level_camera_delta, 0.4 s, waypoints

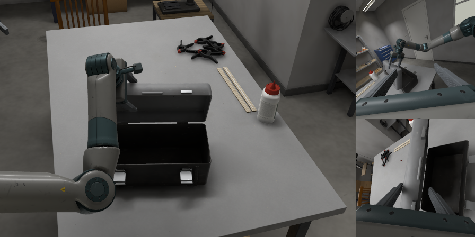R -122 806 1052, 25 79 56, 4 57 -82, 88. L -566 628 1070, 77 30 -57, -62 12 -77, 128. Camera 1110, 2 65 76, 100 -4 0

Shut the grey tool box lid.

R505561416521498503499 L500500500500500500500
